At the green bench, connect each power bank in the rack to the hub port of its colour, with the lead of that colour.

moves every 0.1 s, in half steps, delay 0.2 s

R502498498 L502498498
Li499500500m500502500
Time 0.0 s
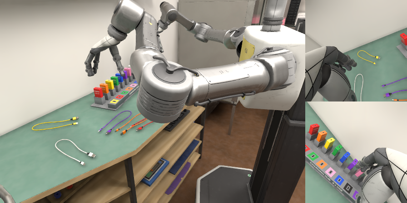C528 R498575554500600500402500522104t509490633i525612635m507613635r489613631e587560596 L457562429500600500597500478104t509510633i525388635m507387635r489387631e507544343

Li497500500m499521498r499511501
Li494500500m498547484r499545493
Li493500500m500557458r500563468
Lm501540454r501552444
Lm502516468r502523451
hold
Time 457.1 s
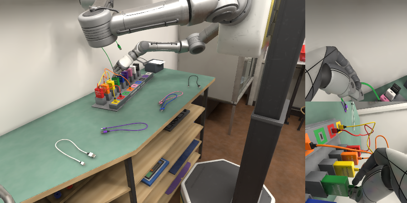C528 R439608542427567514472490404001t517539634i517564635m507549568r489546561e568570565 L434541540539582542573500432000t519453624i519442625m507452567r489453560e460520418

Rt500500501m499500506 Lt505467478
Ri500499500 Lt505467478
Lt505467478
Rm500500501 Lt505467478
Rm500500501 Lt505467478
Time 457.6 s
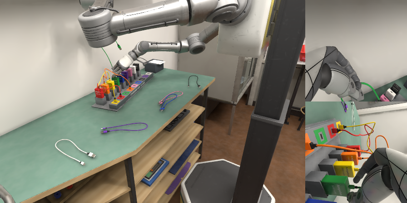C528 R439608542427567514472490404011t515531635i516570635m507547579r489543571e568570565 L434541540539582542573500432000t519453624i519442625m507452567r489453560e460520418

Lt505467478
Lt505467478
Lt505467478
L506498499t505467478
Lt505467478
Lt505467478
L504496501t505467478
Lt505467478
Lt505467478
Lt505467478
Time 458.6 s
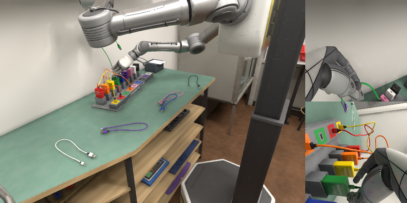C528 R439608542427567514472490404011t515531635i516570635m507547580r489543571e568570565 L434541540539582542573500432000t519453624i519442625m507452567r489453560e460520417

R508494499 L506498499t505467478
R513490496 L510498500t505467478
R525484492 L516498499t505467478
R539474488 L522498498t505467478
R551464488502502502500 L528498499t505467478
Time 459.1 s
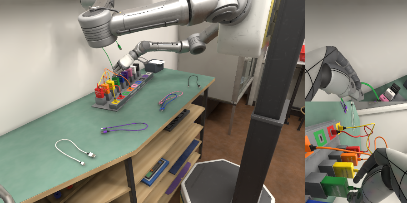C528 R440607541427567514472490404011t515531635i516570635m507547580r489543571e569570565 L435541540539582542573500432000t519453624i519442625m507452567r489453560e460520417

R561452486 L530498499t505467478
R569444487505504503500 L528500499t505467478
R573436488505508505500 L524498500t505467478
R576432492505510505500 L522498500t505467478
R574428494507508505500 L516498499t505467478
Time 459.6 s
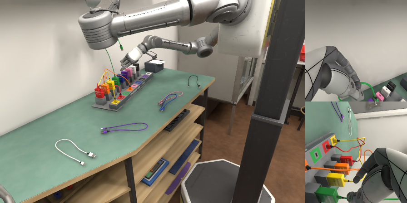C528 R456594538426565518470492405011t515531635i516570635m507547580r489543571e581577569 L442541540539582542573500432000t519453624i519442625m507452567r489453560e460522416

R565426500507508505500 L510500500t505467478
R553422503507510505500 Lt505467478
R536416512509512505500e497494507 Lt505467478
R522410521509512507500e481484509 L504498499t505467478
R512412524507512507500e474476514 Lt505467478
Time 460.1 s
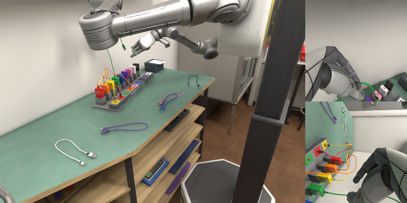C528 R473574538425560529461496408011t515531635i516570635m507547580r489543571e592581571 L444541540539582542573500432000t519453624i519442625m507452567r489453560e460522415

R506422523507510505500e470472517 L502498500500498500500t505467478
R503438520507508505500 Lt505467478
R502458514505506503500 Lt505467478
R503476506 Lt505467478
R502488502 Lt505467478
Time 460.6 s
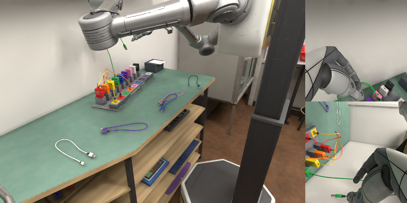C528 R475553544425553540453500412011t515531635i516570635m507547580r489543571e587576574 L444541540539582543574500433000t519453624i519442625m507452567r489453560e460522415

Lt505467478
Lt505467478
Lt505467478
Lt505467478
Lt505467478
Lt505467478
Lt505467478
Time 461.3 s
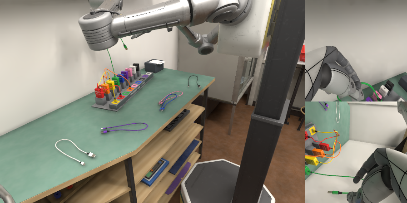C528 R475551545426553540452500412011t515531635i516570635m507547580r489543571e585574575 L444541540539582543574500433000t519453624i519442625m507452567r489453560e460522415

Lt505467478
R500500500502498500500 Lt505467478
R496504503506496497500 Lt505467478
R489510506509494490500 Lt505467478
R479516508514488486500 Lt505467478
R473520508517484483500 Lt505467478
R469522511519484481500 Lt505467478
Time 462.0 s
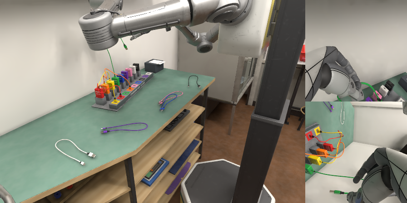C528 R472553545427555540456507410011t515531635i516570635m507547580r489543571e584572577 L444541540539582543574500433000t519453624i519442625m507452567r489453560e460522415

R469522511517484481500 Lt505467478
R471522511514486484500 Lt505467478
R476522512510492488500 Lt505467478
R478520514505496495500 Lt505467478
R482516511502498498500 Lt505467478
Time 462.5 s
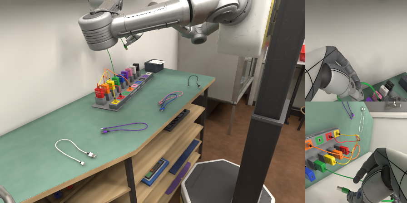C528 R463561548431560539472527408011t515531635i516570635m507547580r489543571e575559583 L444541540539582543574500433000t519453624i519442625m507452567r489453560e460522415

R489510508 Lt505467478
R495506505 Lt505467478
Lt505467478
Lt505467478
Lt505467478
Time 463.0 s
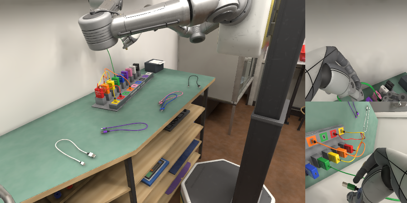C528 R459564551432561539474530408011t515531635i516570635m507547580r489543571e572557582 L444541540539582543574500433000t519453624i519442625m507452567r489453560e460522415

Lt505467478
Lt505467478
R500498502497500496500 Lt505467478
Rt501504500i500497500 Lt505467478
Rt501506500i500496500 Lt505467478
R502498500i500496500 Lt505467478
Rt501505500i501496500e495504493 Lt505467478
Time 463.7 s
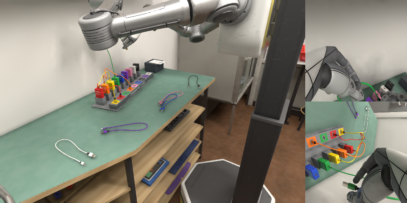C528 R458565551433563539474529408008t516534635i516569635m507547580r489543571e572556582 L444541540539582543574500433000t519453624i519442625m507452567r489453560e460522415

Rt501505500i501496500 Lt505467478
Rt501505500i501496500 Lt505467478
Rt501505500i500496500 Lt505467478
Lt505467478
Rt501514495i502487495m500500499r500500499 Lt505467478
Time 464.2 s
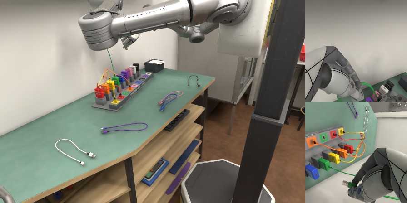C528 R458565551433563539474529408000t517541635i518563636m507547580r489543571e572557582 L444541540539582543574500433000t519453624i519442625m507452567r489453560e460522415

Rt503527487i505473487m500500496r500500497 Lt505467478
Rt505537479i508464479 Lt505467478
Rt504536480i507465480m500500497r500500497 Lt505467478
R503500495t504536481m500500497r500500497 L506500499t505467478
R506508489498502500500t504535481i507464480m500500497r500500497 L508504499t505467478
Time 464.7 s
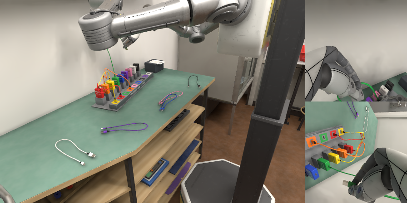C528 R458565551433563539474529408000t518544634i517561635m507547577r489543568e572557582 L444541540539582543574500433000t519453624i519442625m507452567r489453560e460522415

R507520481496502501500t504535481m500500497r500501497 L509514494t505467478
R509532468496502503500t504535481m500500497r500501497 L512526484t505467478
R511544456494502503500t504535481i507464479m500500497r500501497 L516538471t505467478
R511556443490504504500t504535481m500500497r500501497 L518550461t505467478e510520464
R512562437490504504500t504535481m500500497r500501498 L519560454t505467478
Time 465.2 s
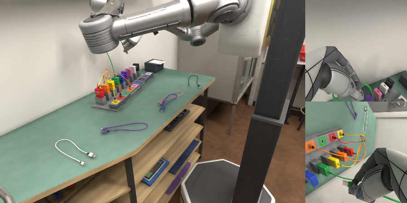C528 R459569546433563538473527408000t518544634i518561635m507548573r489544564e572561579 L445545538539582542574500433000t519453624i519442625m507452567r489453560e461524413

R514568435490504504500t504535481m500501497r500501499 L516564451t505467478
R514572437488504504500t504535481r500502499 L517570455t505467478
R513574443489504506500t504535481 L518572461t505467478
R512576449489504506500t504535481e527540465 L517576467t505467478
R509580458487504506500t504535481e528534471 L516580473t505467478
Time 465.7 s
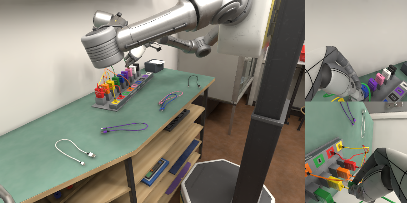C528 R462589528432565534468516407000t518544634i518561635m507549568r489547560e578576566 L450564524539582543574500433000t519453624i519442625m507452567r489453560e465532399

R507578468487504504500t504535481 L511578480t505467478
R502574477488504504500t504535481 L505574483t505467478
R495564485490504504500t504535481 L498566488t505467478
R489552492492504501500t503535481 L489554494t505467478
R486536498494502499500t503535481 L484538501t505467478
